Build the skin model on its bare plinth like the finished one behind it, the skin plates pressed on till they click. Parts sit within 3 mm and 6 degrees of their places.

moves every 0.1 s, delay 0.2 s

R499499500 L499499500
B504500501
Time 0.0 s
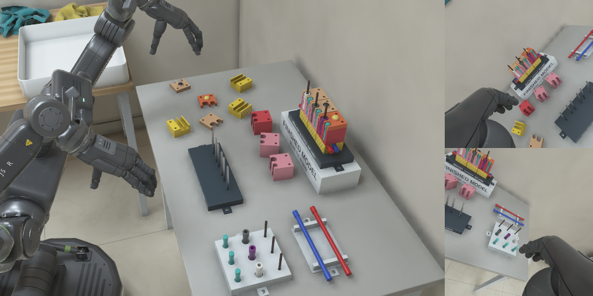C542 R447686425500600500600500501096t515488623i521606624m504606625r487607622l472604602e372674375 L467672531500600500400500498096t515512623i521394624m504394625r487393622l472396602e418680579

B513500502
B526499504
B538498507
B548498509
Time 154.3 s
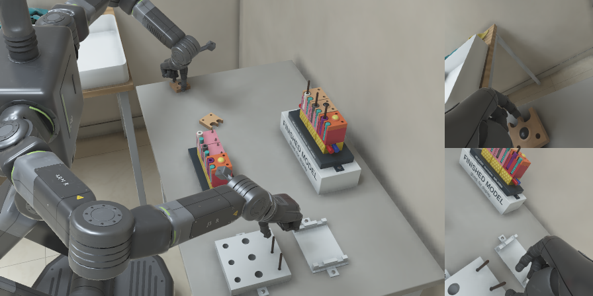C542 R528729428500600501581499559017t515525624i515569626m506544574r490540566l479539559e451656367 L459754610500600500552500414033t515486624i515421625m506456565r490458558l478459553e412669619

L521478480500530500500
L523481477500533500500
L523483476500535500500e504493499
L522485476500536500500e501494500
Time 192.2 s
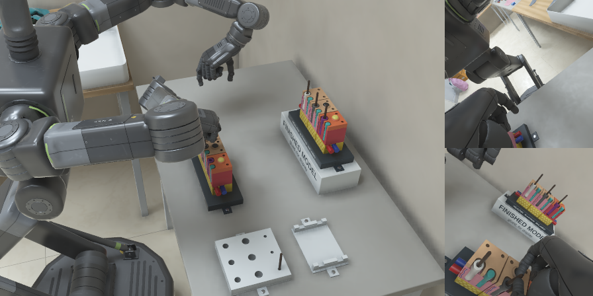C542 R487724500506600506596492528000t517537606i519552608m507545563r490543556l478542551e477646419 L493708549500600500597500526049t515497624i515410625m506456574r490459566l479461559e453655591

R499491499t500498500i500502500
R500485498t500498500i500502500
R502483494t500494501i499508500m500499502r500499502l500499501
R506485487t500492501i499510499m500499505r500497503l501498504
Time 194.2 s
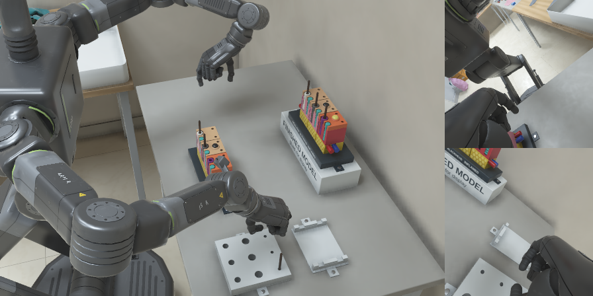C542 R527734425500600501596500528011t517528606i517565608m506543574r490540566l478539560e450657366 L493708549500600500597500526049t515497624i515410625m506456574r490459566l479461559e453655591

R506501488
R501500496
hold
hold
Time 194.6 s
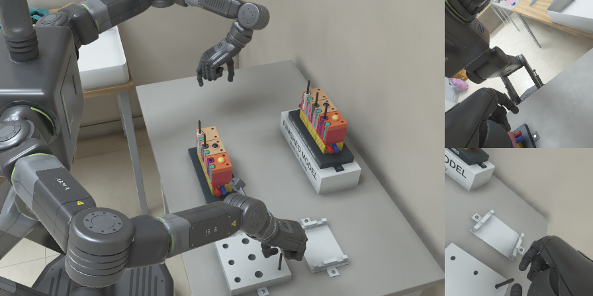C542 R532736416499600500596501528011t517528606i517565608m506543574r490540566l478539560e450658366 L493708549500600500597500526049t515497624i515410625m506456574r490459566l479461559e453655591

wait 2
R499498502
hold
R499498502
hold
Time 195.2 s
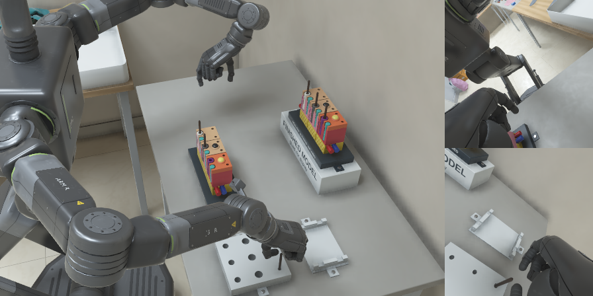C542 R532736416499600500596501528011t517528606i517565608m506543574r490540566l478539560e450658366 L493708549500600500597500526049t515497624i515410625m506456574r490459566l479461559e453655591

hold
hold
R498507501t501505500i501495500
R498514501
R499518501t500504500i501495500
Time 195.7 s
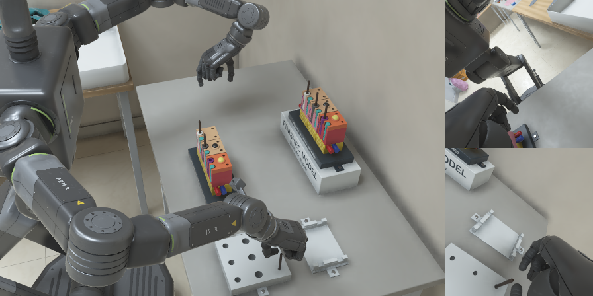C542 R532736416499600500596501528010t517529606i518564608m506543574r490540566l478539560e450659366 L493708549500600500597500526049t515497624i515410625m506456574r490459566l479461559e453655591

R500515500i500495500
R499509500t499501500i500495500
Rt500502500i501494500
Rt500503500i501494499
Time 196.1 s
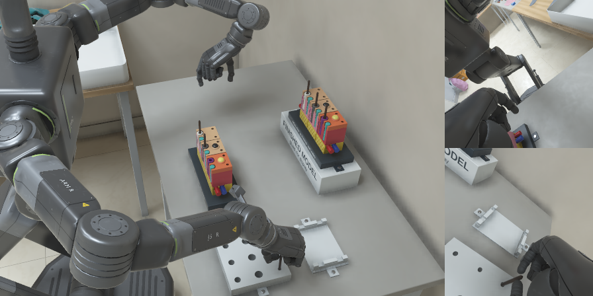C542 R532743416499600500596501528002t517534606i518558608m506543574r490540566l478539560e451661367 L493708549500600500597500526049t515497624i515410625m506456574r490459566l479461559e453655591

Rt500503500i500495499
Rt500499500i500499500
R499497500t500501498i500498498l500500499
R499491500t501504497i501496497m500500497r500500497l501500497
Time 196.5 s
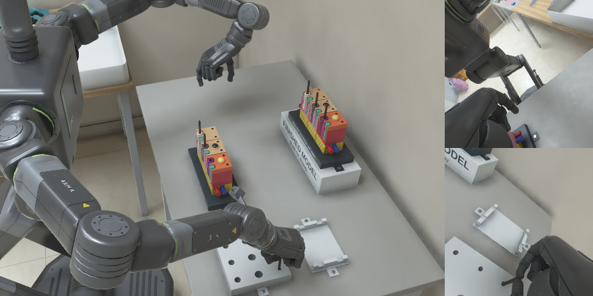C542 R532743416499600500596501528000t517535607i519554608m506543574r490540566l478539560e451661367 L493708549500600500597500526049t515497624i515410625m506456574r490459566l479461559e453655591

R499481501t501506497i501494497
R498466504501501500500m500500497r500500497l501501497e495486497
R494453508t501506498m500500497r500500497l501501497e493481496
R487449521500502499500i501494497m500500497e494480498
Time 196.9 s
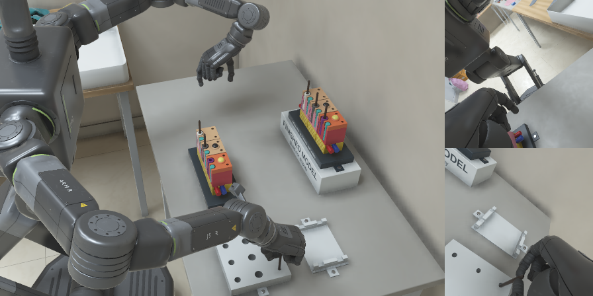C542 R532739416499600500596501528000t517536606i519552608m506543571r490540563l479539557e450660366 L493708549500600500597500526049t515497624i515410625m506456574r490459566l479461559e453655591

R479451534500504499500m500500497r500500497l500500498e497481501
R472462547500505499500m500500497r500501497l500500498e504481507
R468470555500506499500
R465479560500506499500m500500497r500501498l500501498
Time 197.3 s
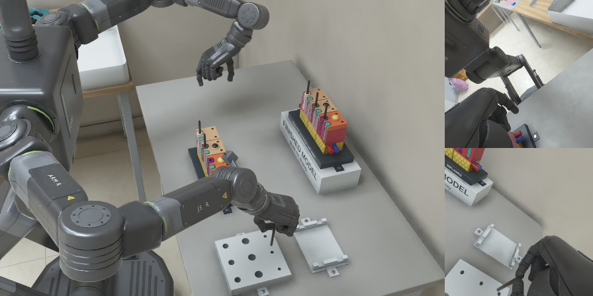C542 R527721425501600501597499524000t517536606i519552608m506544568r490540560l479540554e448653365 L493708549500600500597500526049t515497624i515410625m506456574r490459566l479461559e453655591

R464483562500507498500
R463487563500507498500e529484535
R463489563500507499500m500501498r500501499l500501499e532482543
R463490562500507499500e533482553
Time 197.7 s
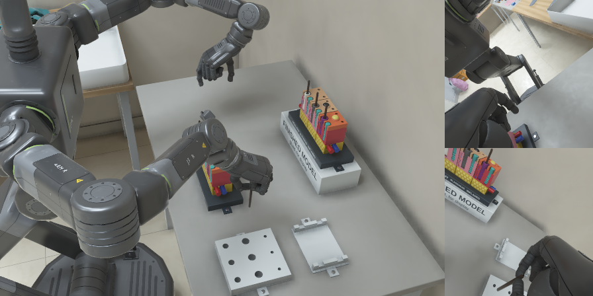C542 R512712450503600501599497515000t518536606i519552608m506544564r490541558l479541552e456646375 L493708549500600500597500526049t515497624i515410625m506456574r490459566l479461559e453655591

R463490562500507499500e532485557
R464491559500507498500r499501499e528485561
R468490553501506499500e521486560
R475491540500505499500
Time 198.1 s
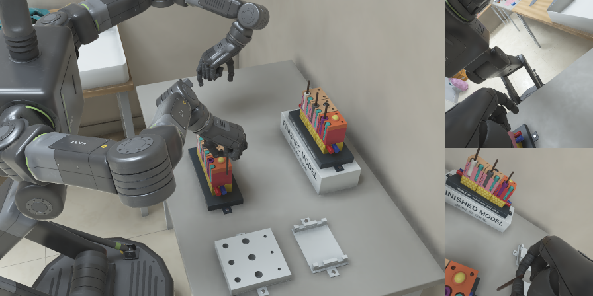C542 R500709471505600500600495507000t518536606i519552608m506545563r490542557l478542551e466641390 L493708549500600500597500526049t515497624i515410625m506456574r490459566l479461559e453655591

R484492526
R492496512
R497498503501501500500
hold
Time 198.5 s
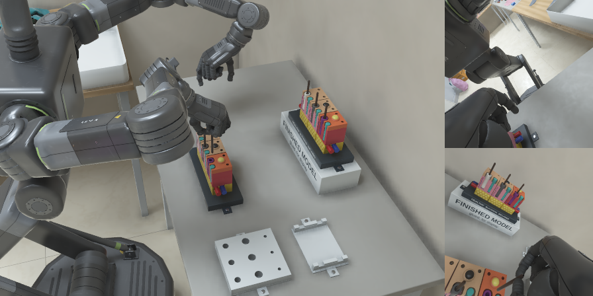C542 R492706486506600499600494501000t518536606i519552608m506545563r490542556l478542551e472636410 L493708549500600500597500526049t515497624i515410625m506456574r490459566l479461559e453655591

hold
hold
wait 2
R499499498
hold
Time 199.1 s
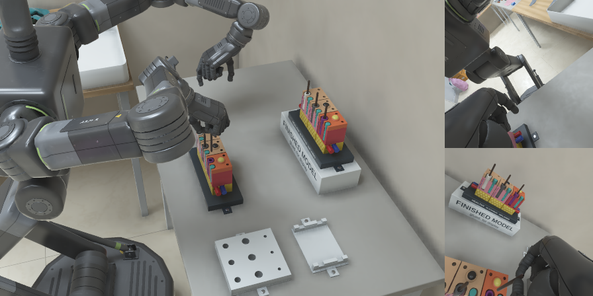C542 R492706486506600500600494500000t517536606i519552608m506545563r490542556l478542551e472637410 L493708549500600500597500526049t515497624i515410625m506456574r490459566l479461559e453655591

R499499498
hold
hold
R497506499501500499500
R496512498502500498500
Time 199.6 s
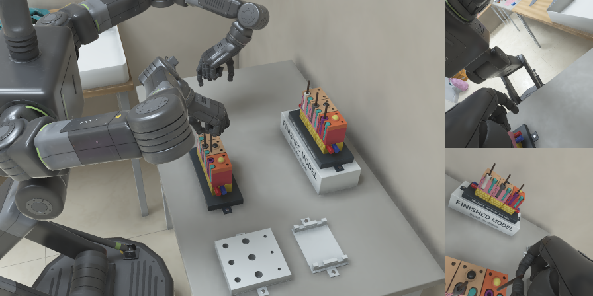C542 R492706486506600500600494500000t518536606i519552608m506545563r490542556l478542551e472637410 L493708549500600500597500526049t515497624i515410625m506456574r490459566l479461559e453655591

R496517498
R497516499
R498515499
R499515499
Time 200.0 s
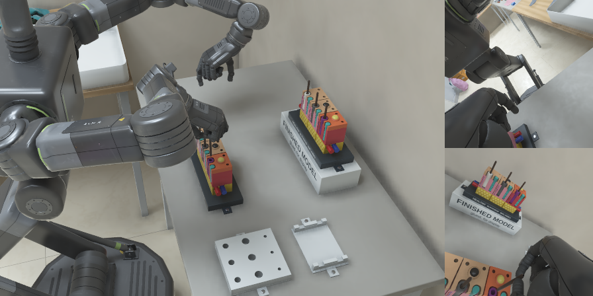C542 R491712485508600502600492500000t518536606i519552608m506545563r490542556l478542551e473640410 L493708549500600500597500526049t515497624i515410625m506456574r490459566l479461559e453655591

R499521499
R499528499e506516506
R499524499e505514505
R500514499e503508503
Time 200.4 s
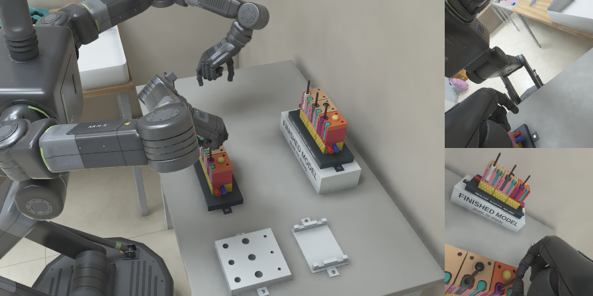C542 R491720485508600502600492500000t518536606i519552608m506545563r490542556l478542551e475645412 L493708549500600500597500526049t515497624i515410625m506456574r490459566l479461559e453655591

R499505499e501503502
hold
hold
hold
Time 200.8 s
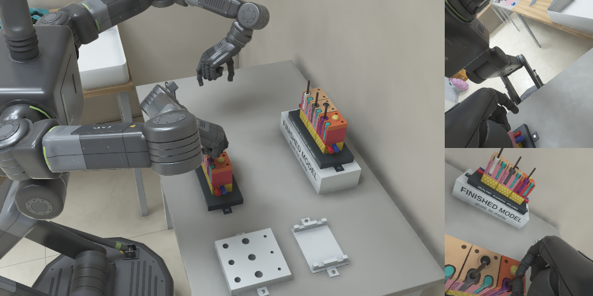C542 R491724485508600502600492500000t518536606i519552608m506545563r490542556l478542551e476647413 L493708549500600500597500526049t515497624i515410625m506456574r490459566l479461559e453655591

hold
Rt500503499i500497498
Rt499500500i500499500
R499498499t500499500i500501500
R499496499t501498500i500502500
R499489499t501498500i500502500
R499480499500499500500t500497501i499503500
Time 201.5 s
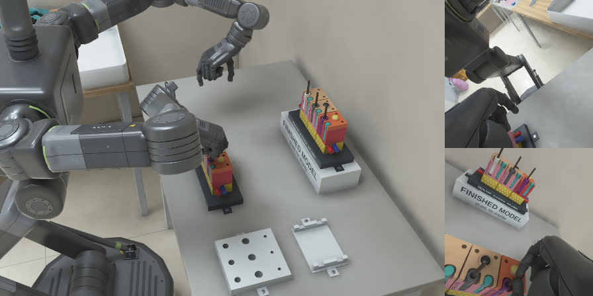C542 R491724485508600502600492500000t517535606i519553608m506545563r490542556l478542551e476647413 L493708549500600500597500526049t515497624i515410625m506456574r490459566l479461559e453655591

R498471497500495500500t500492501i499511500m500499504r500500503l500499501
R497465494500490500500t500494501m500498507r500499504l501498505
R495462489499481501500t500498499m500499508r501497504l500499504e481477464
R494463486499473503500t500501499m500500506r500499505l500499503e475480453
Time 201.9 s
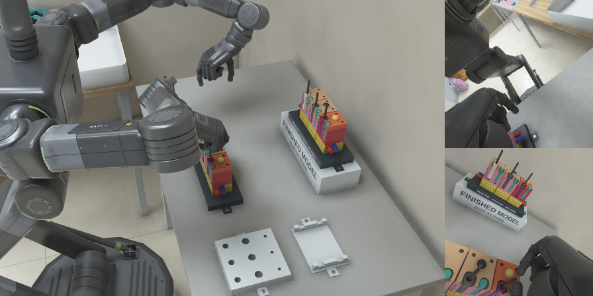C542 R491716485508600502600492504009t518529607i518561608m506544565r490542558l478541552e473642408 L493708549500600500597500526049t515497624i515410625m506456574r490459566l479461559e453655591

R492467483499468503500m500501504r500499505l500500502e471487447
R492471482499467503500m500501503
R492476482498467503500l501500502
R493480484497469502500m500500501r500500502
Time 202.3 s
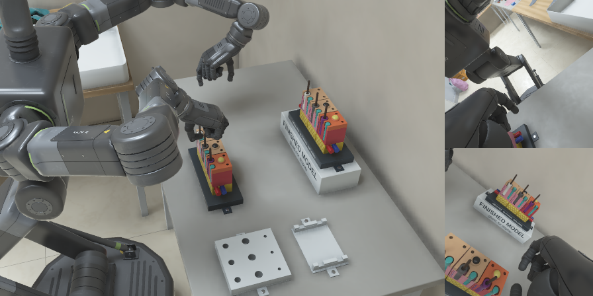C542 R488703480504600502592495538011t518528606i518565608m506543573r490540564l478540556e463636390 L493708549500600500597500526049t515497624i515410625m506456574r490459566l479461559e453655591

R495485488498475501500r500500501l500500502
R496492493499483501500
R498496496
Rl501499501
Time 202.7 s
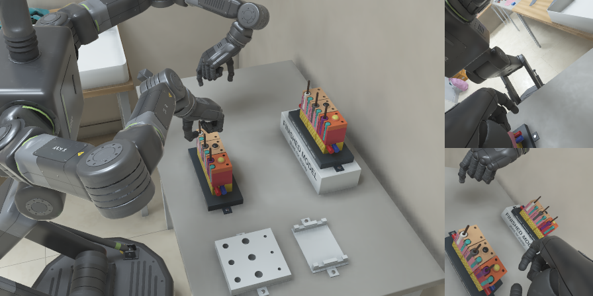C542 R486697475501600501575499567011t518529606i518565608m506544574r490540566l479540558e457637380 L493708549500600500597500526049t515497624i515410625m506456574r490459566l479461559e453655591

hold
R498500500
hold
hold
hold
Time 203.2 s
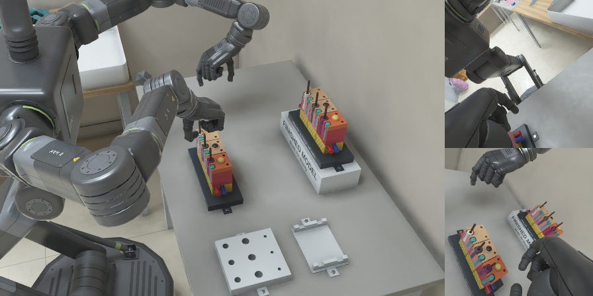C542 R486696474500600500570499572011t518529606i518565608m506544574r490540566l479539560e456638378 L493708549500600500597500526049t515497624i515410625m506456574r490459566l479461559e454655591

hold
hold
hold
hold
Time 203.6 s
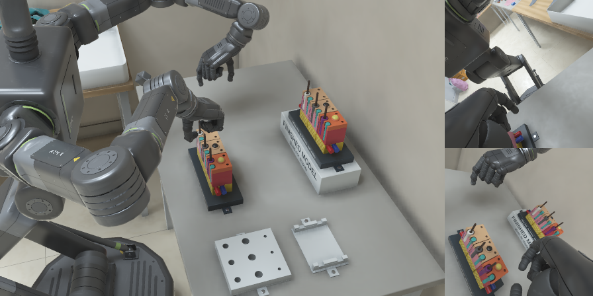C542 R486696474500600500570500572011t518529606i518565608m506544574r490540566l479539560e456638378 L493708549500600500597500526049t515497624i515410625m506456574r490459566l479461559e453655591

hold
hold
hold
hold
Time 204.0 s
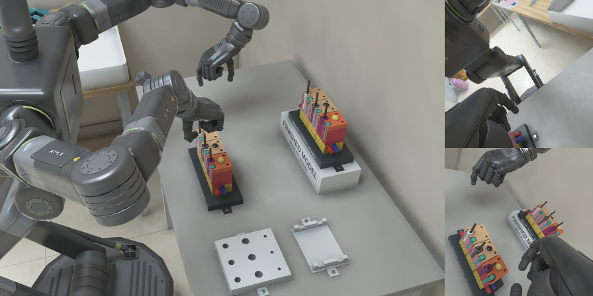C542 R486696474500600500570500572011t518529606i518565608m506544574r490540566l479539560e456638378 L493708549500600500597500526049t515497624i515410625m506456574r490459566l479461559e453655591

done
